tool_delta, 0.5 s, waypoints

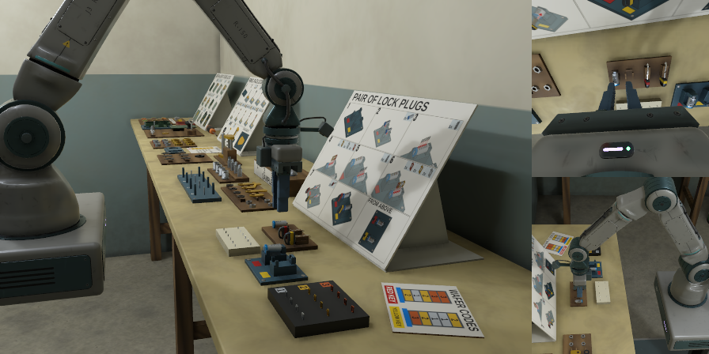R 29 270 987, -1 100 1, 28 2 -96, 19. Camera 331, 0 22 98, 100 0 0

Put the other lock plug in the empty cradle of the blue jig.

R505490517499500499499
